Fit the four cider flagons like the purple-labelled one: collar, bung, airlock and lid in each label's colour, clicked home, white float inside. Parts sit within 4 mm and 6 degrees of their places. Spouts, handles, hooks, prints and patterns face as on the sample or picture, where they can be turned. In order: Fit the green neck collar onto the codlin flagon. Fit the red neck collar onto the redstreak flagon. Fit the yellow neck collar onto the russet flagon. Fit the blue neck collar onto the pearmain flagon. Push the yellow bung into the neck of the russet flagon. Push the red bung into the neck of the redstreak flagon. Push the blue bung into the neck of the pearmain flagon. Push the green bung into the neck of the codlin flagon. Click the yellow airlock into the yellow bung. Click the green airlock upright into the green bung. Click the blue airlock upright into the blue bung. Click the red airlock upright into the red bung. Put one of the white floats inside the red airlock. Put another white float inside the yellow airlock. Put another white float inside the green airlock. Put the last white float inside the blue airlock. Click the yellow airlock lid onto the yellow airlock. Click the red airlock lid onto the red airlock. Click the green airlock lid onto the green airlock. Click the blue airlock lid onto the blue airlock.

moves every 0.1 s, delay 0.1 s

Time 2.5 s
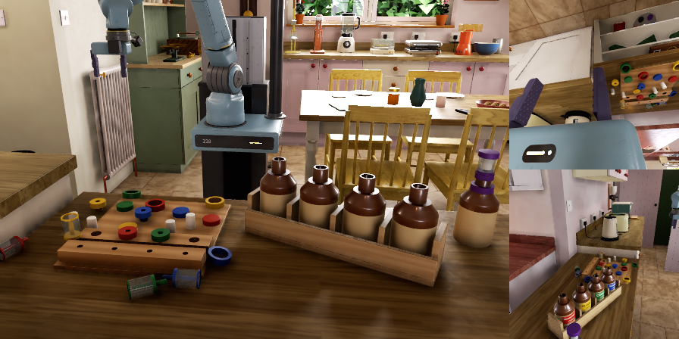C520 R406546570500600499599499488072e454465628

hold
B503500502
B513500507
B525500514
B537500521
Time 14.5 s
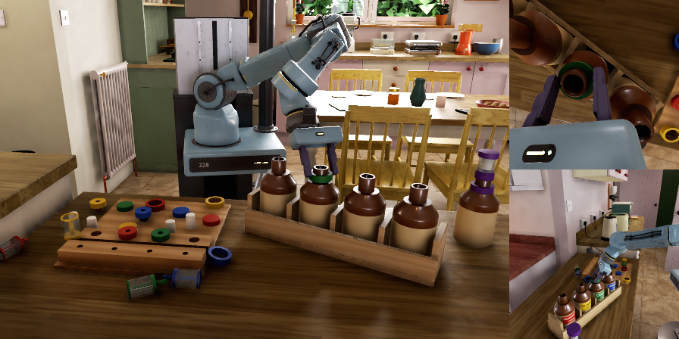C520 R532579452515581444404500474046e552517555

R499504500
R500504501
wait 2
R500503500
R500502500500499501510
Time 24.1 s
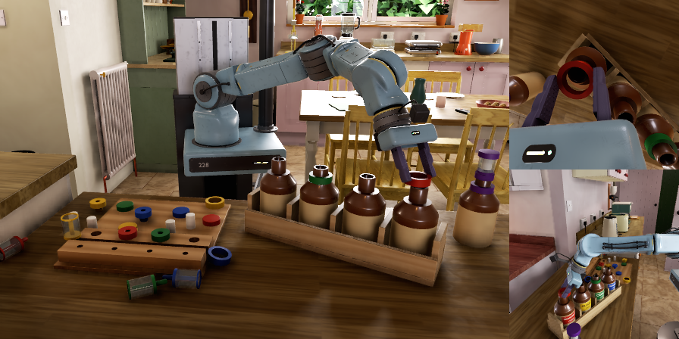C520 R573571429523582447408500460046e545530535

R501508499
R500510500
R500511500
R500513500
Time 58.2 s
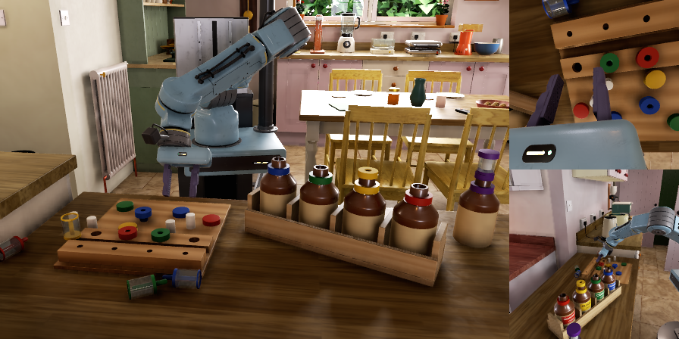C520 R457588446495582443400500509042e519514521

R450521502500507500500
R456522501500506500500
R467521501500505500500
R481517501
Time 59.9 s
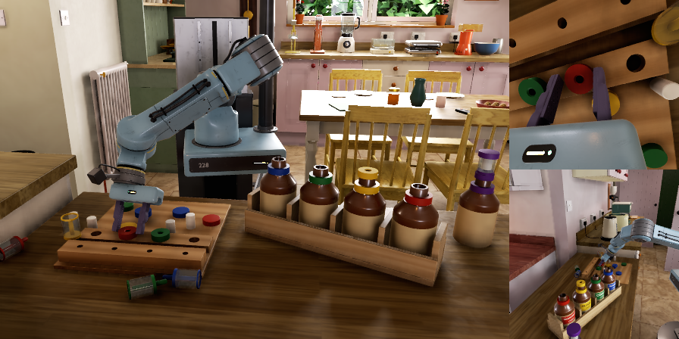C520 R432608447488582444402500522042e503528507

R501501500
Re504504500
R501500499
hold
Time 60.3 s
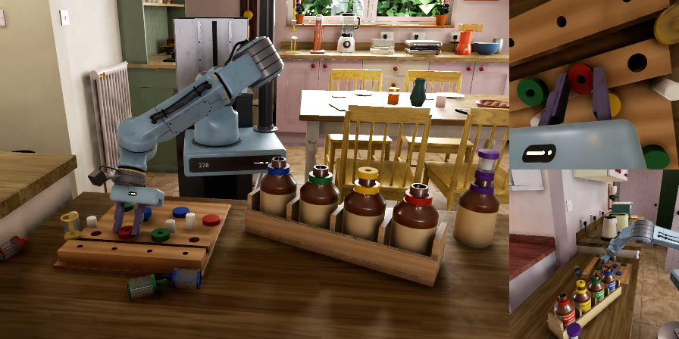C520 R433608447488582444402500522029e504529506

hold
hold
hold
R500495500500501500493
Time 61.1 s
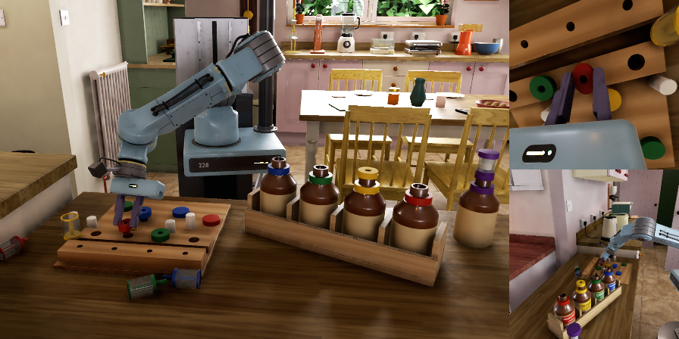C520 R433604447488582444402501522025e504526508

R536473498500497501500
R543474497500496500500
R546474496500495500500e528483524
R548474496500495500500e528486525
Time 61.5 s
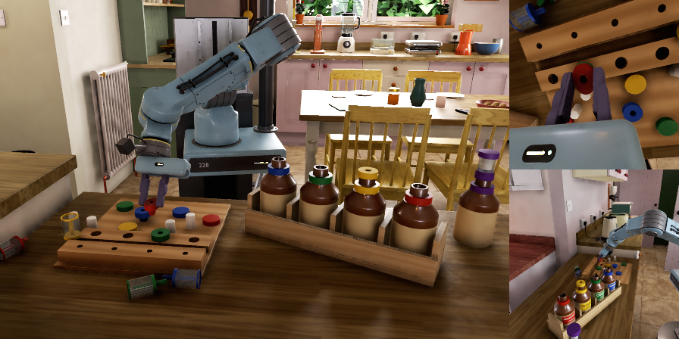C520 R450590445491582443401500517025e514517516

R550474496500495500500e526486526
R549476496500496500500e523487526
R550477496500495500500e521489525
R549478496500495500500e519491524
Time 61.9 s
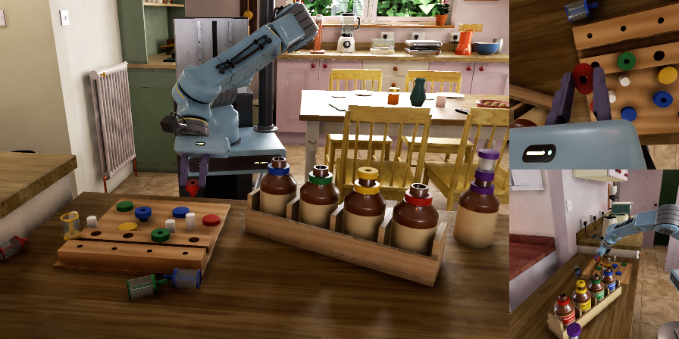C520 R472579444495582443400500509025e525510527

R549477496500495500500e518493522
R551478496500494500500e517494521
R551480496500494500500e515496519
R551482496500494500500e514498518
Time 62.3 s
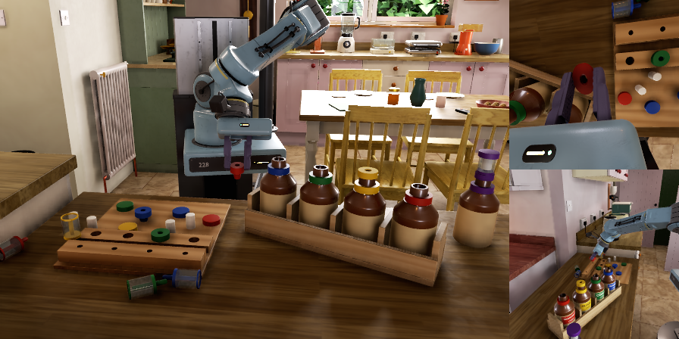C520 R491571442499582443400500502025e534507537

R552483496500494500500e513500516
R553484496500493500500e512502514
R552486496500493500500
R553489496500493500500
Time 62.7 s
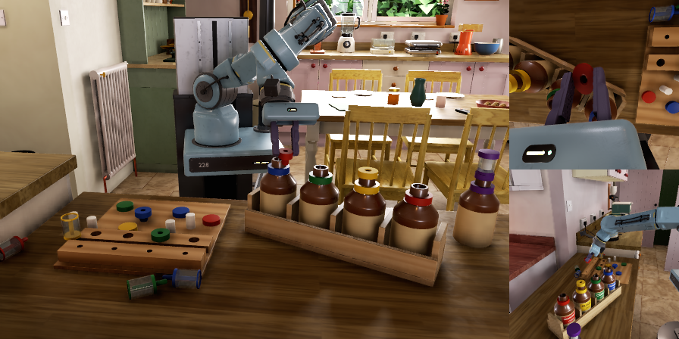C520 R517562440505582443400500491025e540507545

R554491496500492500500
R555494496500492500500
R554498495500492499500
R554503496500491499500
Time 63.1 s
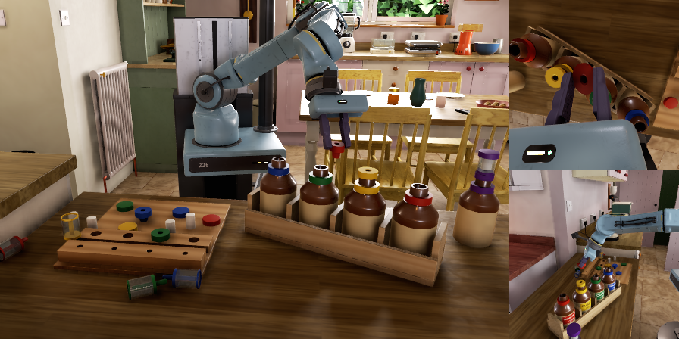C520 R541559439511582444402500480025e543509547

R554508496499490500500
R551513496499489500500e508520494
R547517497500490500500e507521492
R534514498500493499500e504516493
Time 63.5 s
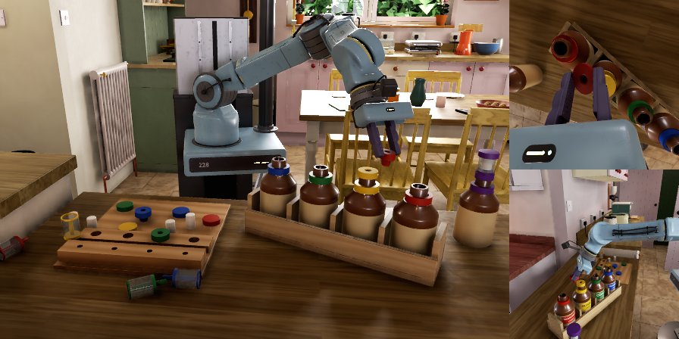C520 R562562437519582446406500467025e547516546

R520509499500495499500
R508504499
R502502499500499500500
hold
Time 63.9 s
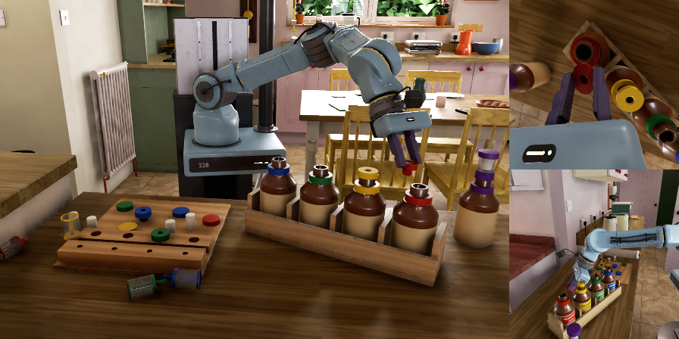C520 R572566436524582448409500460025e548521543

hold
R501500496
R503501492
R505503486
R506503482
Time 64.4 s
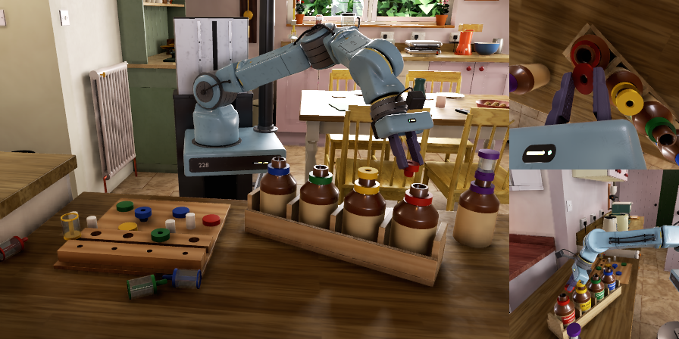C520 R573567435523582448409500459025e547523541

R504504485
R503505492500500500490
R502506497500500500490
R500508499500500500490
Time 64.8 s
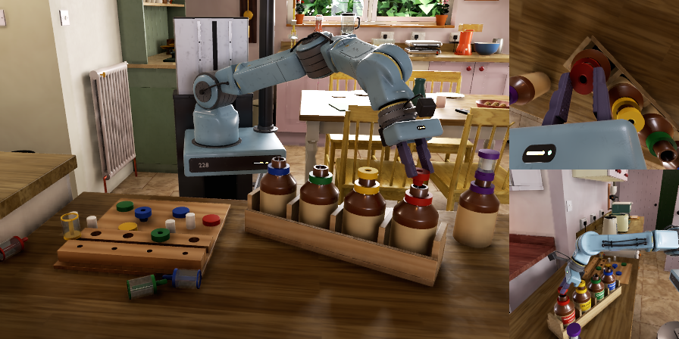C520 R575568429523582448409500459028e543528534

R500509500499500500490
R500509500499500500490
R500508500500500500490
R500504500500500500490
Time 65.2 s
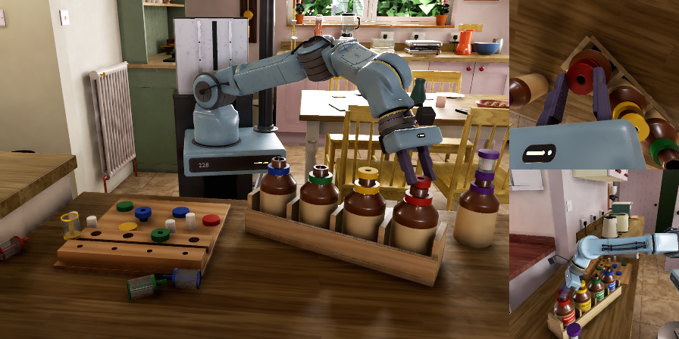C520 R575572428523582447409500459033e544529534

R500505500500500500490
hold
R500505500501500501500
hold
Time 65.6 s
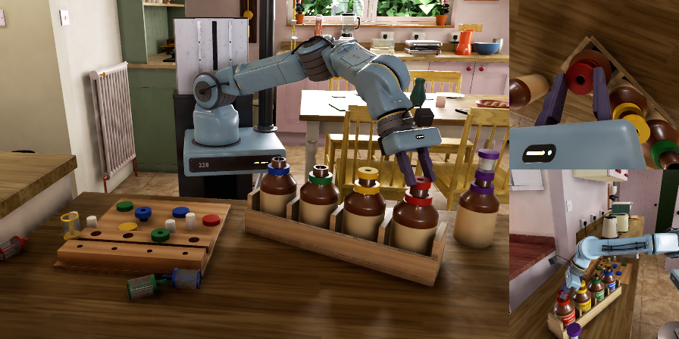C520 R575572428524581447409501460034e545529535

hold
R501507500
R501510500
R501514500
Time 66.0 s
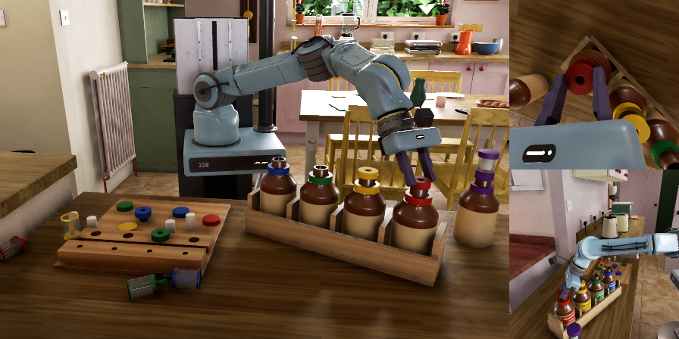C520 R575573428524581447408501460035e544529534

R500518500
R501521500
R501523500
hold
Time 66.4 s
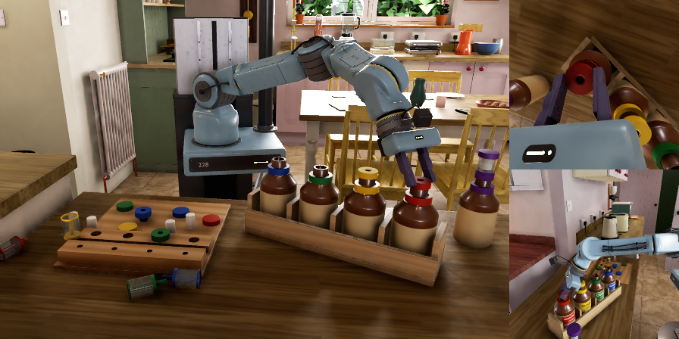C520 R575573428525580446408502460035e545529535

hold
R500520500
R500517500
R501511500
R501505500502499503510
R500502500
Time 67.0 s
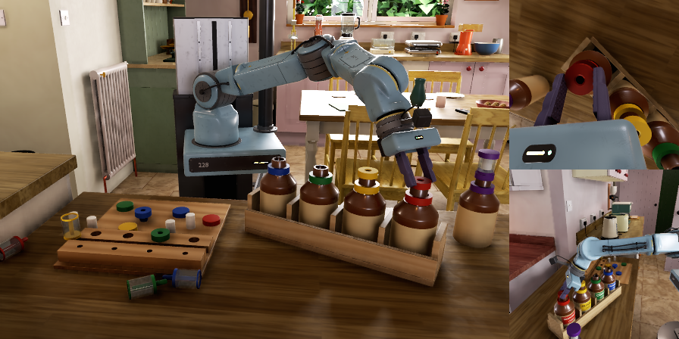C520 R575573428525580446408502460035e545529535

R500497500
R499494501
R498492501
R495487504
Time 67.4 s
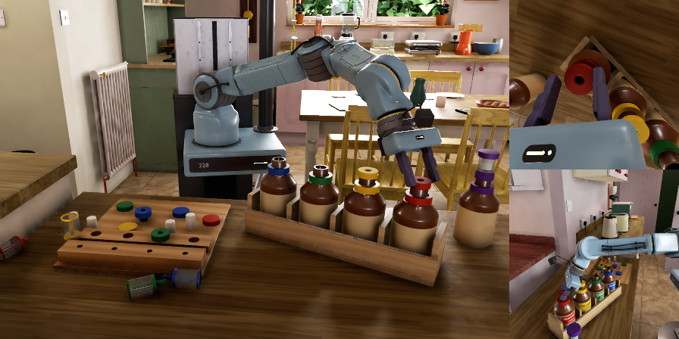C520 R575572428524582447409500459045e544529534

R491482507501501500500
R480483511501503500500
R468489512500504500500
R458495514500505500500
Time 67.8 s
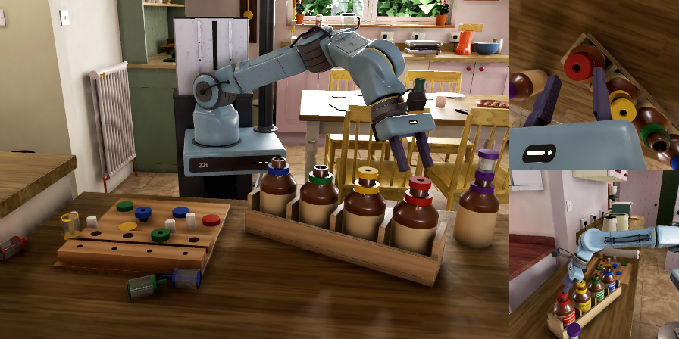C520 R570566431523582447408501461045e544522538

R450499515500507500500e503480519
R447502515500508501500e501483516
R447504516500507501500e498484512
R447505515500507500500e496486508
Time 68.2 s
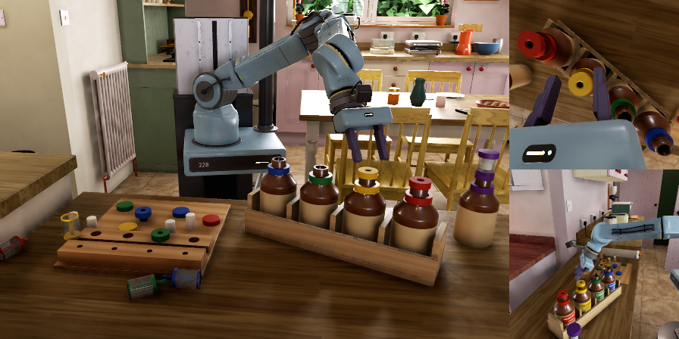C520 R549565438517582445405500470045e545513546

R448506515500507500497e495487505
R447507515500508500500e494488503
R447509516501508500500e492489500
R449510515501507500500e491491497
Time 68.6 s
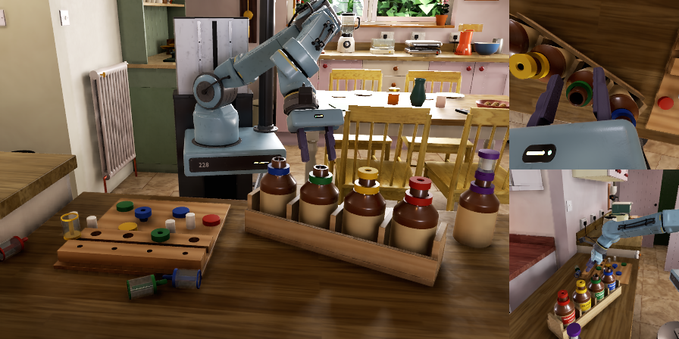C520 R526567444511582443402500481042e543507549

R448511515500507500500e491493494
R449512515500507500500e490495492
R448513515500507501500e489497489
R448515514500507501500e488499486
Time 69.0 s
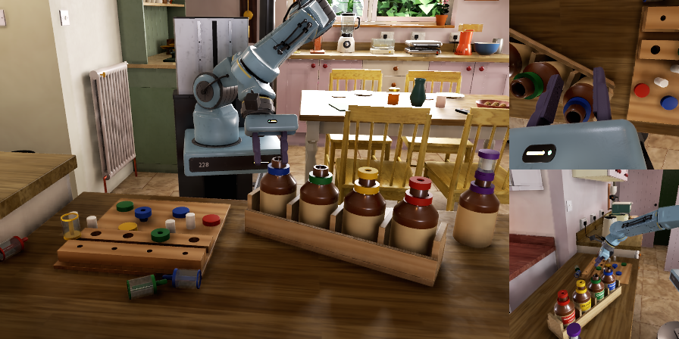C520 R503572451506582443400501491042e539504547

R449515515500507500500e487500483
R451516515501507500500e485502481
R451517514500507500500e485505479
R451519514500507500500e483508476
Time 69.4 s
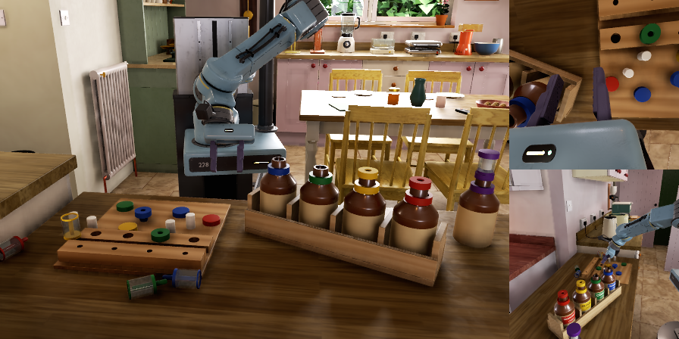C520 R483578457500582442400500500042e533503540

R450520515500507500500e481509474
R451521514500507500500e478511473
R453521514500506500500e477512473
R451522515500507500500e474515471
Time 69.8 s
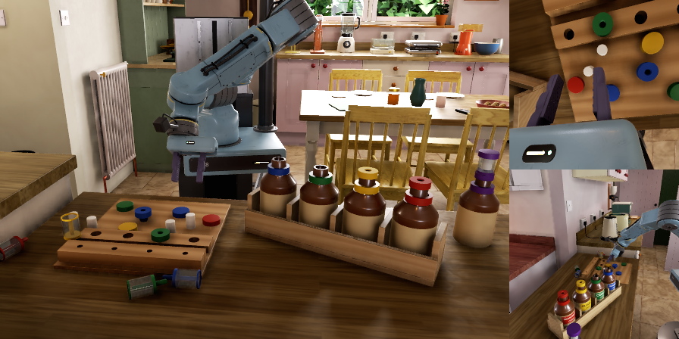C520 R459587464493582443401500512042e524507529

R453523514500507500500e472517471
R460524512501505500500e474519473
R468523509500504500500
R481518506500503500500
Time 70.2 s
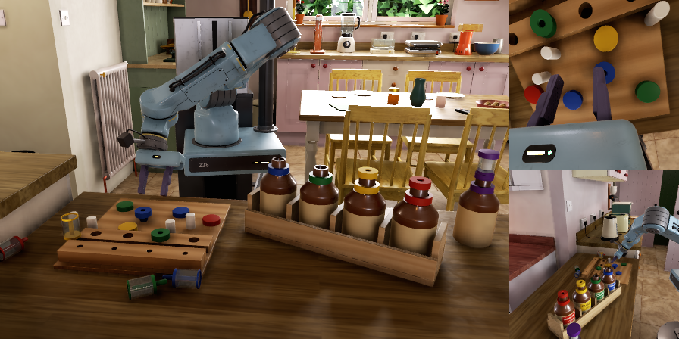C520 R439597470488582444402500521042e513514517

R492511503
R498505501
hold
hold
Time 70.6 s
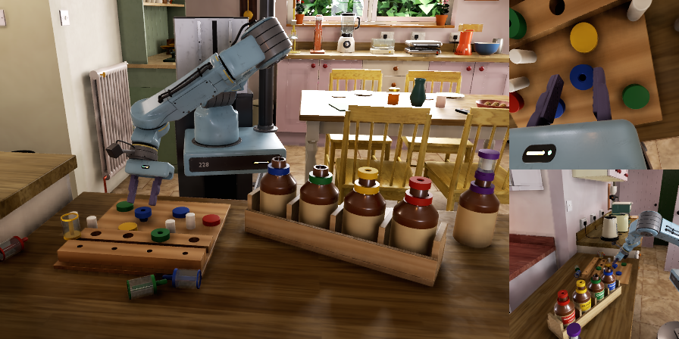C520 R433603472486582444403500524042e508519512

hold
R501503500
R501507500
R501512501
R501513501
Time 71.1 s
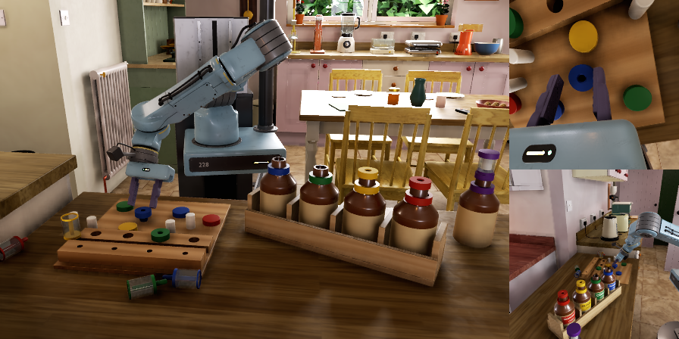C520 R434604472486582444403500524042e508520512

R501511500
R500507500500500500479
hold
R501500500
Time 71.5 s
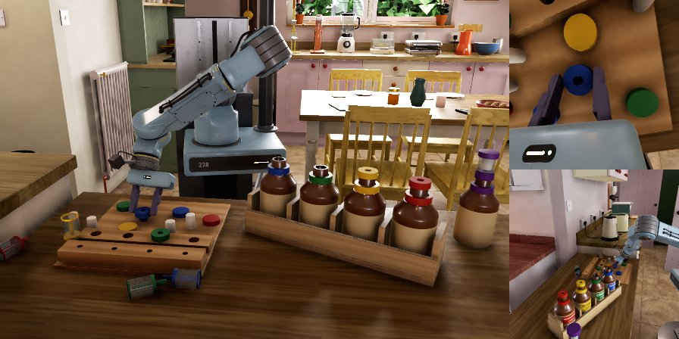C520 R434609472486582444403500524037e508523510

hold
R501500499
hold
hold
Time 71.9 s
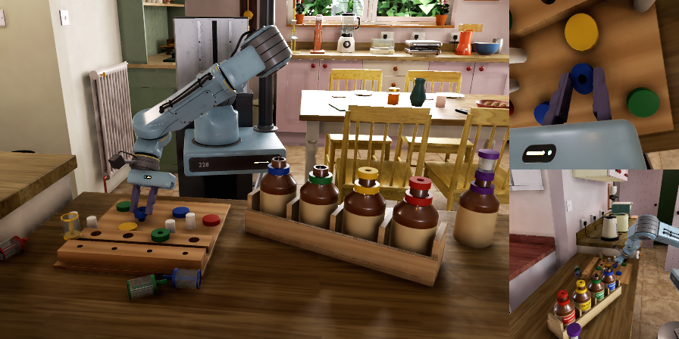C520 R434609472486582444403500524027e508523510

hold
R500496500
R501491500500500500493
R506484501500499500500
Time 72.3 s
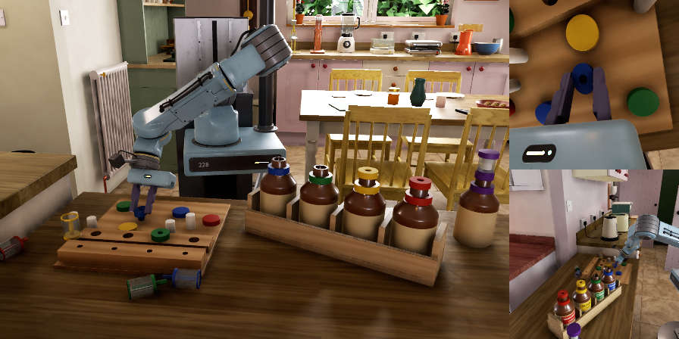C520 R434608472486582444403500524025e508523511

R513479501500498500504e512484514
R525476501500496500500e521482520
R536477501500495500500
R544477501500493500504
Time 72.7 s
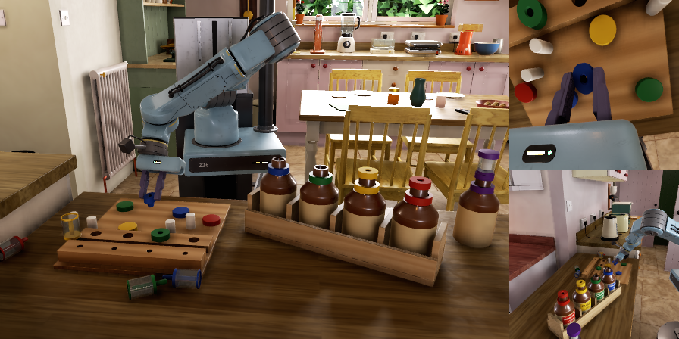C520 R442599472489582444402500520025e514516516

R547478501500493500500
R547479501500493500500
R547479501500492500500e525483536
R547478502500492500500e524485537
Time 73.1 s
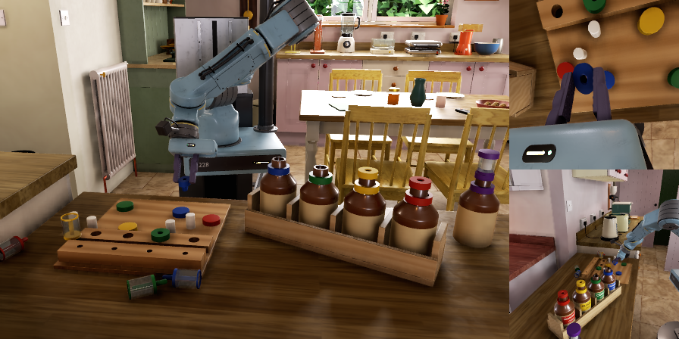C520 R460590472494582443401500511024e526506531

R547478502500493500500e521484538
R548478501500493500500e517484538
R547479501500492500500e514486537
R547479501500492500500e512488536
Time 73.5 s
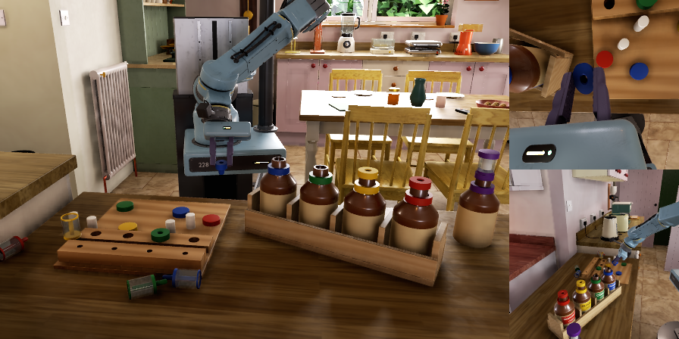C520 R484579473502582443400500498024e535499548

R546479502500493500500e510489534
R545479501500493500500e508490531
R541482501500493500500
R530487501500495500500
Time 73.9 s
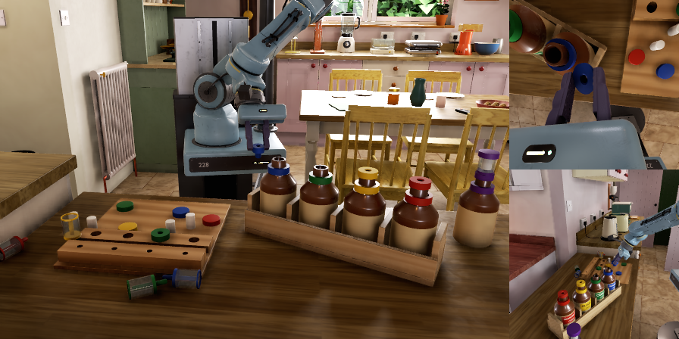C520 R504570474508582443401500486024e540494563

R518491501500497500500
R508496500
hold
hold
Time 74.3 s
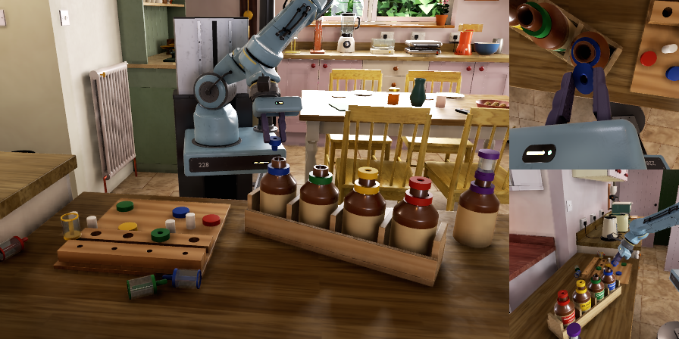C520 R511567474510582444402500482024e541492568

R500500500
R500500499
R501501496
R501502491
R502502485
R502503482
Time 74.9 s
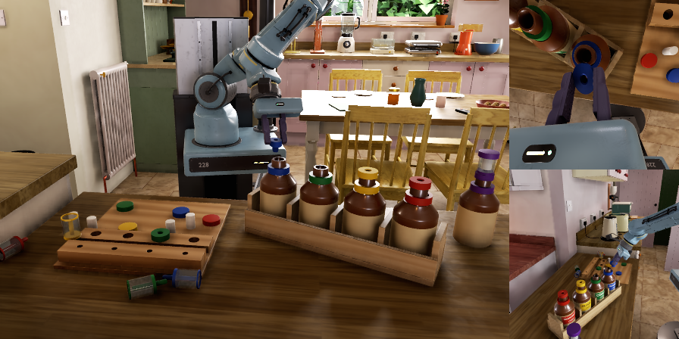C520 R511567473510582444402500482024e541493567

R502504485
R501505491500500500490
R500507497500500500490
R500508499499500500490e504507496
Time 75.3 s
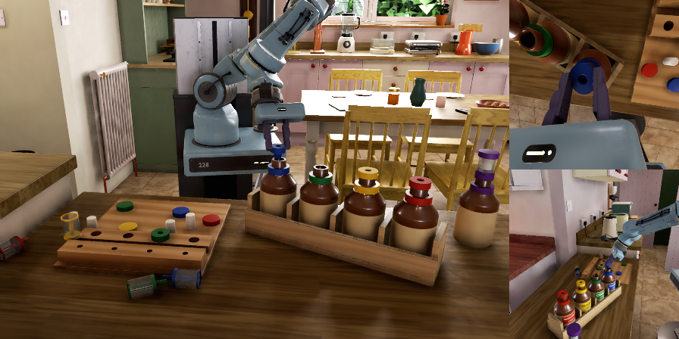C520 R512569466510582444402500482028e541496561

R500509500499500500490e504507497
R500509500500500500490e503506496
R499508500500500500490
R500505500500500500490
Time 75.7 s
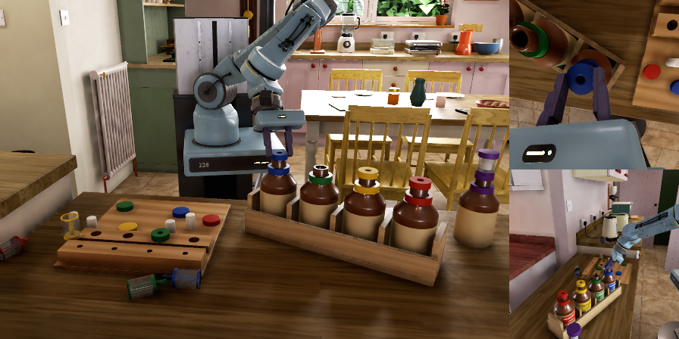C520 R512573466510582443402500483033e543498560

R501505500501500500490
hold
hold
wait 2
R501503500
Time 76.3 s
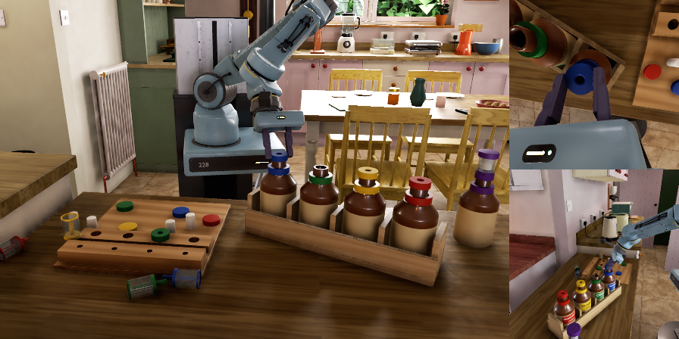C520 R512573466511582443402501483034e542498560

R501502500500500501510
R501500500
R501498500
R500497500
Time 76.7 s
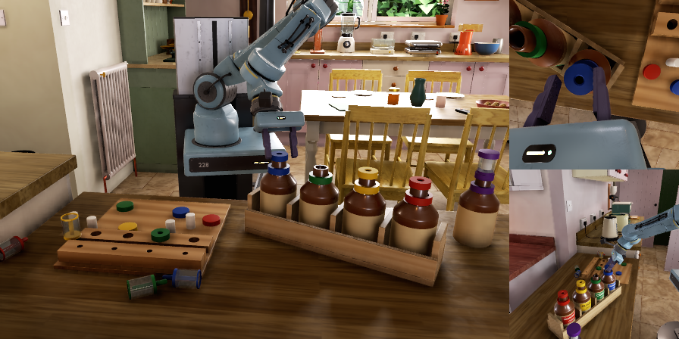C520 R512573466510582443401500483045e543499560

R499495501
R497490503
R494484504
R486484501500502499500
